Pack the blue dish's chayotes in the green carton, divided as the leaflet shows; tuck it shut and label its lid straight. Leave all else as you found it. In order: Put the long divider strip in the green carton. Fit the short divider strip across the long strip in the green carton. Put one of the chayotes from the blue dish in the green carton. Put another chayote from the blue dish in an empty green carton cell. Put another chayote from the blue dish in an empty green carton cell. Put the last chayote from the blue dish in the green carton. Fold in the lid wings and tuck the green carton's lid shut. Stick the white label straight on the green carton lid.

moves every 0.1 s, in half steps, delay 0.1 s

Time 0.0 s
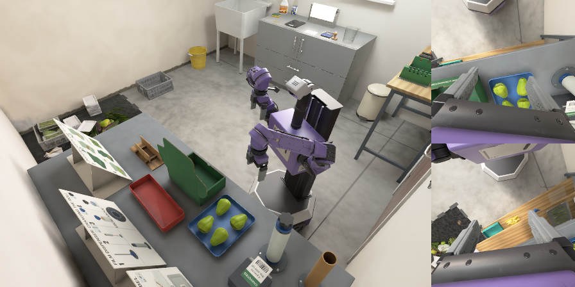C545 R554715527500600499536500407094e558700601 L541721429500600500536500407094e615705439

hold
R500498500 L500498500
R500492500e500492500 L500492500e500492500
R500484500e500484500 L500484500e500484500
R500474500e500474500 L500474500e500474500
R500464500e498464500 L500464500e500464498
R500456500e498454500 L500454500e500454498
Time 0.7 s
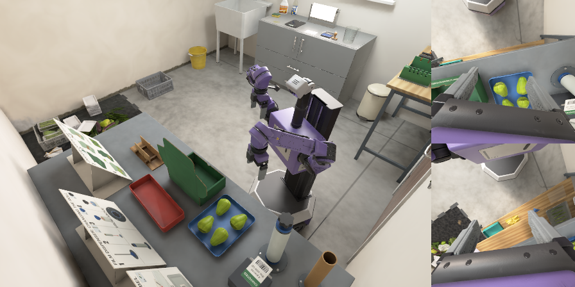C545 R554713527500600500536500407094e558698601 L541719429500600500536500407094e615703440

R500446500e500446500 L500446500e500446500
R500438500e504440499 L500438500e499440504
R500428502e502440498 L500430500e495436509
R500430500e500438498 L500430500e497436506
R500432500e498438498 L500432502e499436504
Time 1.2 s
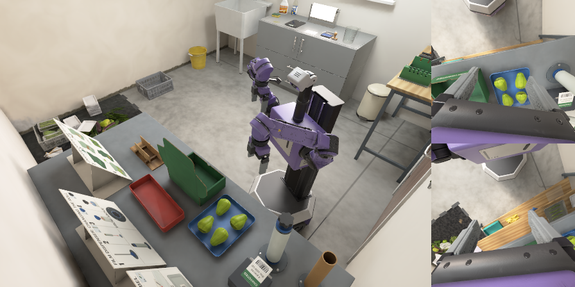C545 R554701527500600499536499407094e558688601 L541707429500600500536500407094e615692440

R500434500e498438498 L500434502e498436502
R502434500e498438500 L500432500e498436502
R500434500e500438500 L500434500e498438502
R500436502e500438500 L500436500e500438500
R500436500e500438500 L500438500e500438500
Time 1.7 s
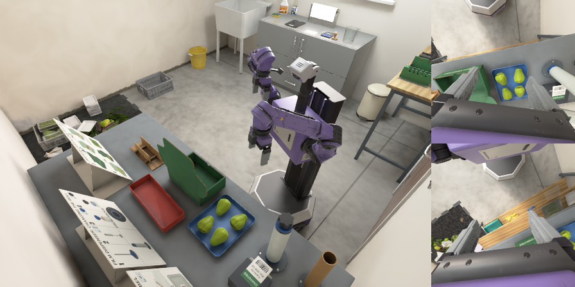C545 R555687527500600499535499406094e558673600 L541693429500600500536500407094e614677441

R500436500e500438500 L500438500e500438500
R500436500e500438500 L500436500e500438500
R500436500e500438500 L502436500e500438502
R500436500e500438500 L500434500e500438502
R500434500e500438500 L500434500e500436502
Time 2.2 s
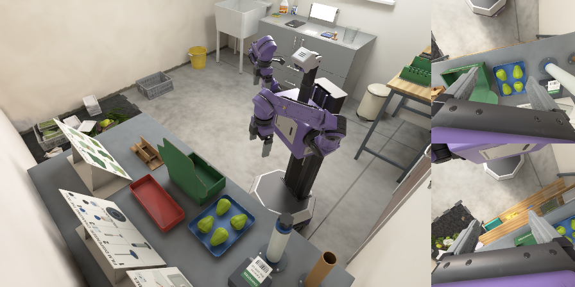C545 R555676527500600499535499406094e558663600 L541682429500600500536500407094e614667441

R500434500e500438500 L500434500e498438502
R500438500e502438502 L500438500e502438500
R500438500e502438502 L500440500e502438500
R500438500e502438502 L500440500e502438498
R500434500e500438500 L500434500e500438502
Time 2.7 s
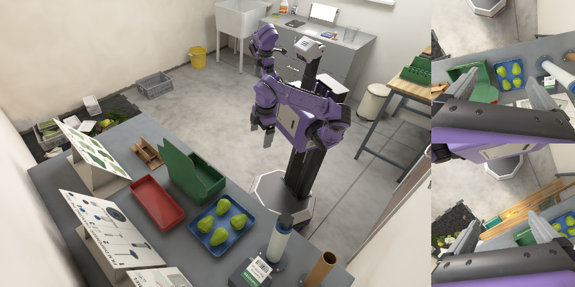C545 R555663527500600499535499406094e558650600 L541669429500600500536500407094e614655441

R500434502e500438500 L500434502e500438500
R500436502e500438502 L500436502e500438500
R498436502e500438502 L500438502e500438500
R500438500e502438500 L500438500e500438500
R500438500e502438500 L502438500e500438500
